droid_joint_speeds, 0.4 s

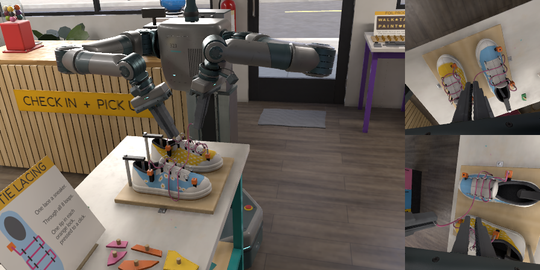R joints 95 12 -88 92 -77 67 -109, 568 146 1010, -7 44 -90, 13 -89 -44, 12. L joints 97 55 -81 115 -76 87 -33, 547 233 1047, 5 -25 -97, 100 -7 7, 5. Torso joints 678. Base. Camera 1606 741 1574, -82 -38 -43, -40 92 -6

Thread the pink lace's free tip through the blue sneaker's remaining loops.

[-0.01, -0.08, -0.01, -0.07, -0.01, -0.01, 0.01, 0.78, -0.44, 0.18, 0.17, -0.10, -0.05, -0.51, -2.00, 1.00, -0.003, 0.000, 0.000, 0.000]
